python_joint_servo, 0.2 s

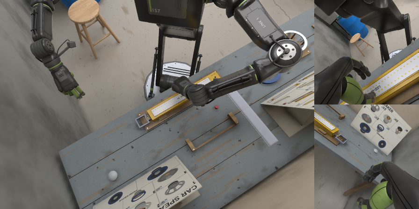R joints 69 78 -73 104 99 -53 -24, 461 -333 156, -1 0 -100, 71 70 0, 42, tips 15 18 124, 23 75 125, 6 75 125, -10 41 66, -21 39 60. L joints 84 45 -105 105 123 -68 -90, 334 127 87, -4 -4 -100, 73 68 -6, 37, tips 15 -21 124, 24 -73 125, 6 -73 125, -10 -40 66, -21 -39 60. Torso joints 457. Base. Camera 743 180 951, -34 -17 -93, -25 96 -8
right.servo_j([1.197, 1.353, -1.277, 1.808, 1.734, -0.919, -0.426])
right.gripper.move(0.042)
right.move_thumb(0.015, 0.018, 0.124)
right.move_index(0.023, 0.075, 0.125)
right.move_middle(0.006, 0.075, 0.125)
right.move_ring(-0.010, 0.041, 0.066)
right.move_little(-0.021, 0.039, 0.060)
left.servo_j([1.469, 0.791, -1.827, 1.831, 2.151, -1.180, -1.577])
left.gripper.move(0.037)
left.move_thumb(0.015, -0.021, 0.124)
left.move_index(0.024, -0.073, 0.125)
left.move_middle(0.006, -0.073, 0.125)
left.move_ring(-0.010, -0.040, 0.066)
left.move_little(-0.021, -0.039, 0.060)
torso.move(0.457)
base.move(0.000, 0.000, 0.000)

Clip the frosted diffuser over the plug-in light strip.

right.servo_j([1.195, 1.353, -1.278, 1.808, 1.733, -0.916, -0.426])
left.servo_j([1.371, 0.803, -1.702, 1.833, 2.083, -1.240, -1.533])
left.gripper.move(0.038)
left.move_middle(0.006, -0.074, 0.125)
torso.move(0.458)
